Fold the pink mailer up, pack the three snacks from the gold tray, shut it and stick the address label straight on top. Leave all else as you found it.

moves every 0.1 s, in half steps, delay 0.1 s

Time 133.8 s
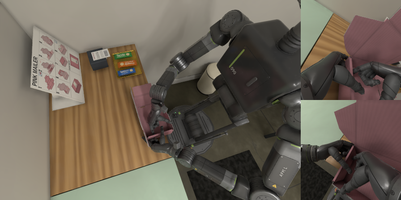C565 R522704299558573464421540454072t515488623i515605624m506544575r490540566l478539559e550678395 L510708293470540587588475541074t523514622i515394624m507457574r490460566l479461559e611662224

hold
Lm500500506
hold
Ri513515493
hold
Ri513512495 Lm499500506
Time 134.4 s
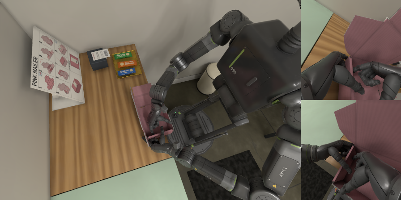C565 R522704299558573464421540454073t515488623i515606622m506544575r490540566l478539559e550678395 L510708293470540587588475541074t524514622i515394624m507457574r490460566l479461559e611662224

Ri512509497
Ri512507499
Ri512504500
R504498486494492500500i511502500
Ri511501500
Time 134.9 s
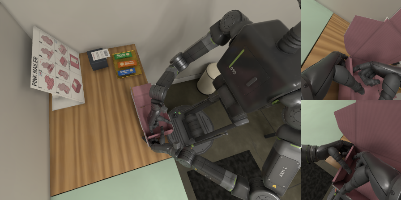C565 R522704299558573464421540454072t515488623i515604624m506544575r490540566l478539559e550678395 L510708293470540587588475541074t524514621i515394624m506457574r490460566l479461559e611662224

Ri511500501
Ri511499502 L500516518
Ri511497502
Ri511498501
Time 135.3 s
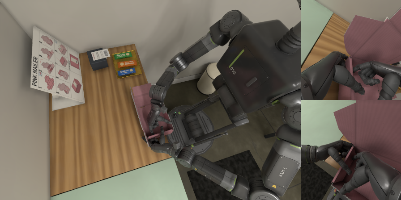C565 R522705299557574464421539454071t515488623i515603625m506544575r490540566l478539559e550678395 L510708293470540587588475541074t524515621i515394624m506457574r490460566l479461559e611662224

Ri511499500
Ri510498501
Ri510496502 Lm501500506
Ri510494503
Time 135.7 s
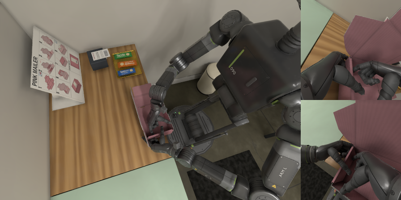C565 R521705299557574464421539454071t515488623i515602624m506544575r490540566l478539559e550678395 L510708293470540587588475541074t524515621i515394624m506457574r490460566l479461559e611662224

Ri510494503
Ri510496501
hold
R508498486496496494500i510498501 L498506518504504494500
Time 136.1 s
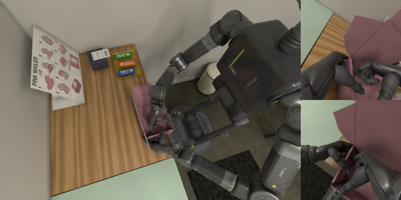C565 R521705299557574464421539454069t515488623i515600625m506544575r490540566l478539559e550678395 L510708293470540587588475541074t524515621i515394624m507457573r490460566l479461559e611662224

R506498486498500488500i510500500 L496492518508508484500m499499507
R506498486498502486500i510502500 L492480518511512476500
R504498488498504486500i508505498e490494492 L490470514511512476500m499500505
R508498486498498492500i508507498e484490496 L490470514508508484500e440428484
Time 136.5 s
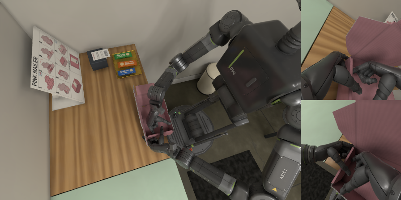C565 R520704298561569462422546459068t515488623i518597627m506544575r490540566l478539559e549678394 L510705293482538591584459535069t514509623i515394624m506457576r490460566l479461559e600648218

R512494482496490500500i507509497e484488496 L494482518504504492500t500501500m500500503
R514492482494488504500i507511497e490492494 Lt502503500m500500503
R514494486i507512496 Lt502504500m500500503
Ri509513496 Lt502503500
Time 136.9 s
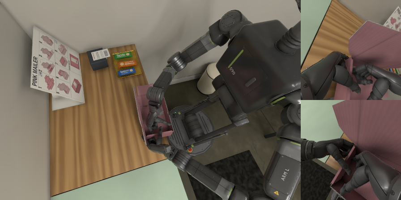C565 R521704297561570463422546457069t515488623i515600626m506544575r490540566l478539559e546676394 L509704292484538591583455534071t515511623i515394624m506457575r490460566l479461559e597643217

Ri510513496 Lt499501500m500501503
Ri510513496 Lt499500500i500501500
Ri510513495 Lm500501502
hold
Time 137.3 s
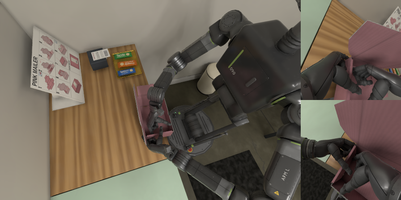C565 R521704297561570463422546457072t515488623i514604624m506544575r490540566l478539559e547676394 L509703292484538591583455533071t515512623i515395624m506457574r490460566l479461559e596643217

Ri511511496 L503496520i500499500
hold
hold
R506498490494494498500i512511496 L501504520498502510500
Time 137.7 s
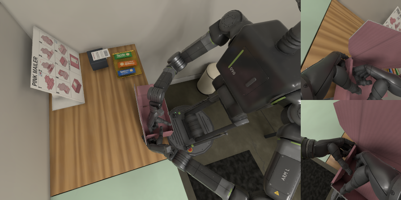C565 R521704297561570464422546457072t515488623i514605624m506544575r490540566l478539559e547676394 L509703293484538591583455533072t515512623i515394623m506457574r490460566l479461559e596642217

R504502490494494494500 L500514518496502518500
R504504488496496494500 L503518520495502520500
R502500488494496496500i512508497 L505516520496500518500m500501504
R504498490494494496500 L505516520496500514500
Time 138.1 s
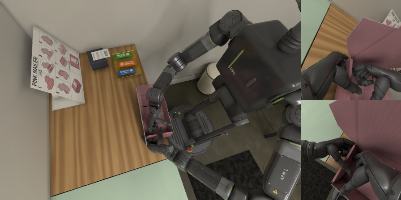C565 R521706296564568464424550459074t515488623i514608623m506544575r490540566l478539559e546676393 L509706292479539590588467535072t517513623i515394624m506457573r490460566l479461559e601650219

R504496490i513506498 L505518522496502512500m500501505
R502496490494494498500 L505520522496502512500
Ri513505498 L505522522496500512500t492498500
L507522522t491498500
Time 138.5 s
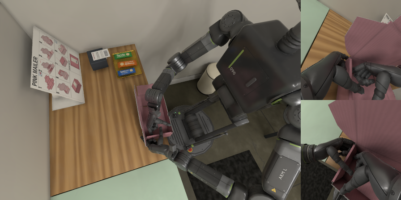C565 R521707296566566464425552459074t515488623i515608623m506544575r490540566l478539559e546676392 L508707292477539589590474535073t524514622i515394624m506458572r490460566l479461559e604654221

Ri513505499 Lm500500506
Ri513504499 Lt487498500
Lt485498500m499499507
Ri513502500 Lt484497500
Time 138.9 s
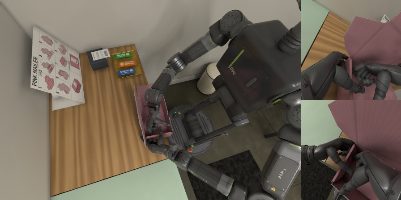C565 R521707297566566464425552459074t515488623i515609622m506544575r490540566l478539559e546676392 L508707292476540589590475536072t525513622i515394624m507458572r490460566l479461559e604655221

Lt484497500m500499508
R504494490492494500500i513501500 Lt483496500m500498508
Lt483494500
Ri513500500 Lt482493500m500498509
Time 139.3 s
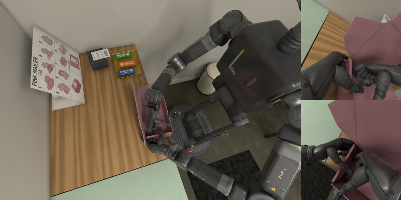C565 R521707297566566464425552459074t515488623i515608622m506544575r490540566l478539559e546676392 L508707292476540588590475536072t522512623i515394624m506458572r490460566l479461559e604655221

Lt481493500
Ri512499501 Lt483493500
Ri512497502 Lt483495500
Ri512495503 Lt484494500
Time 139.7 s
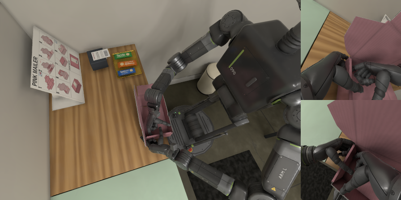C565 R521707297566566464425552459074t515488623i515608622m506544575r490540566l478539559e546676392 L508707292475540588590475536069t522510623i515394624m507457573r490460566l479461559e605655221

Ri512493503 Lt485495500m499498509
Ri511491503 Lt485495500
Ri511490503 Lt486495500
Ri511489504
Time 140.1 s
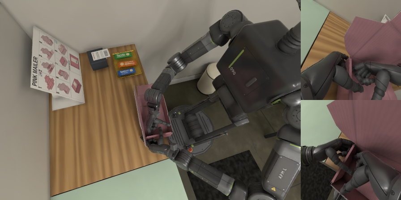C565 R521707297565566464425552459073t515488623i515606623m506544575r490540566l478539559e546676392 L508707292475540588590475536069t522510623i515394624m506457573r490460566l479461559e605656221

Ri510488504 Lt486495500m500498510
Ri510486504 Lt486496500
Ri510484505 Lt487497500
Lt488497500
R510492490 Lm500498510
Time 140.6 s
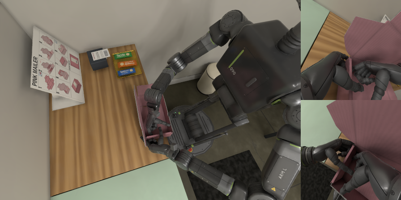C565 R520707297565567464425551459070t515488623i516602625m506544575r490540566l478539559e546676392 L508707292475540588590475536068t524509623i515394624m506457573r490460566l479461559e605656221

Ri509489503
Ri509490502
Ri509491502
Ri509492502 Lt488498500m499498511
Ri509491503
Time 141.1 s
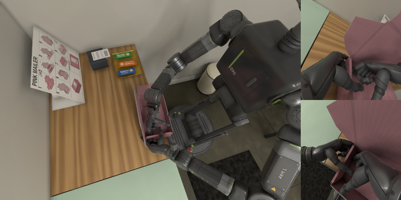C565 R520707297565567464425551459070t515488623i516600625m506544575r490540566l478539559e546676392 L508707292475540588590475536067t524508623i515394624m506458573r490460566l479461559e605656221

Ri509490503
Ri509491502 Lm500497510
Ri509492502
Ri509493502
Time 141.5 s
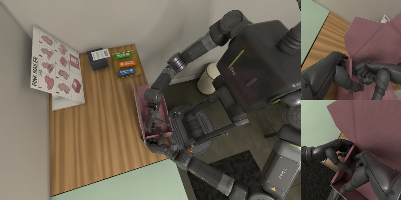C565 R520707297565567464425551459070t515488623i516600625m506544575r490540566l478539559e546676393 L508707292475540588590475536067t525508623i515394624m506458573r490460566l479461559e605656221

Ri508492502
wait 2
Ri508491503 Lm499496510
Ri508492502
Ri508491502
Ri508492502
Ri508490503
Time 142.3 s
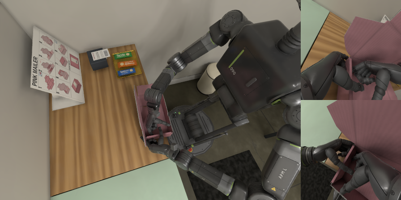C565 R520707297565567464425551459070t515488623i516600625m506544575r490540566l478539559e546676393 L508707292475540588590475536067t525508623i515394624m506457573r490460566l479461559e605656221

Ri508491502
hold
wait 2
Ri507491503 Lm500496511
hold
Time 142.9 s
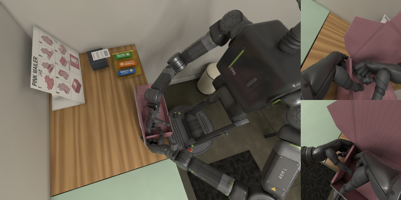C565 R520706297565567464425551459069t515488623i516600625m506544575r490540566l478539559e546676392 L508707292475540588590475536067t525508623i515394624m506457573r490460566l479461559e605656221

hold
hold
Lt488498500
Ri508493502
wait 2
Ri508494502
Lm500497510
hold
Ri508495501 Lt487499500
hold
Lt486498500
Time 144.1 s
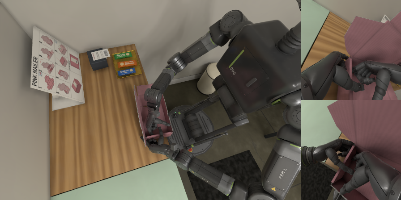C565 R520706297565566464425551459070t515488623i515600625m506544575r490540566l478539559e546676393 L508707292475540588590475536067t526508623i515394624m507457573r490460566l479461559e605656221

Lt486498500
Ri508494502
Ri507493502
Ri507492503 Lm499497510
Ri507491503
Lt486498500
Ri508491502 Lt485498500m499497510
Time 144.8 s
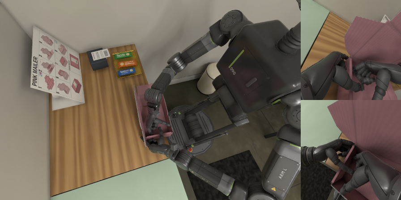C565 R520706296565566464425551459069t515488623i515600625m506544575r490540566l478539559e546676392 L508707292475540588590475536067t526508623i515394624m507457573r490460566l479461559e605656221

hold
Ri508492502
Lm499497510
Ri508491502
Lt485497500
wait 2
Lt485498500
